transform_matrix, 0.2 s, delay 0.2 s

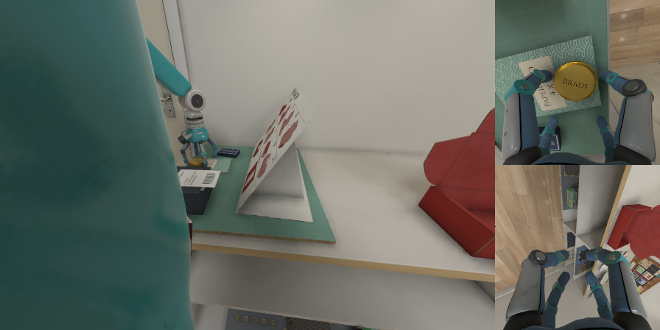R 403 -280 996, 54 24 -80, 82 5 57, 38, tips 0 -26 123, 26 0 123, 0 26 123, -26 0 123. L 249 668 834, -1 0 -100, -100 0 1, 95, tips 0 54 123, 55 0 123, 0 -54 123, -54 0 123. Base. Head 60 30. Camera 121 78 1134, 43 75 -50, 87 -50 0
right matrix: -0.179 0.820 0.544 0.403 0.970 0.053 0.239 -0.280 0.167 0.571 -0.804 0.996; gripper: 0.038; thumb: 0.000 -0.026 0.123; index: 0.026 0.000 0.123; middle: 0.000 0.026 0.123; ring: -0.026 0.000 0.123
left matrix: -0.003 -1.000 -0.008 0.249 -1.000 0.003 -0.005 0.668 0.005 0.008 -1.000 0.834; gripper: 0.095; thumb: 0.000 0.054 0.123; index: 0.055 0.000 0.123; middle: 0.000 -0.054 0.123; ring: -0.054 0.000 0.123
base: 0.000 0.000 0.000
head: 1.047 0.523

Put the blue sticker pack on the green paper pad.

right matrix: -0.179 0.819 0.545 0.403 0.970 0.053 0.239 -0.280 0.167 0.571 -0.804 0.996; middle: 0.000 0.026 0.124
left matrix: -0.003 -1.000 -0.008 0.249 -1.000 0.003 -0.005 0.668 0.005 0.008 -1.000 0.862; thumb: 0.000 0.055 0.123; middle: 0.000 -0.055 0.123
head: 1.046 0.524
